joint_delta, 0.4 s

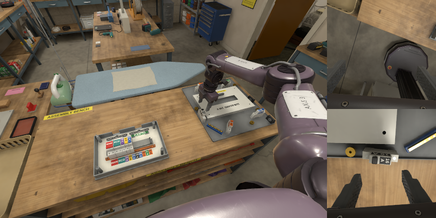R joints 83 48 -102 52 -73 7 3, 566 -443 995, 0 1 -100, -100 -5 0, 62. L joints 4 128 -8 117 -69 32 132, 367 430 1220, 0 0 -100, 22 -98 0, 110. Torso joints 887. Base. Head -21 49. Camera 129 -28 1595, 61 -23 -75, -35 -94 0

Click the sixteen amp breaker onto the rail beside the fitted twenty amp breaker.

R478488520465499490597500 L501500499500500500500500 B500500500
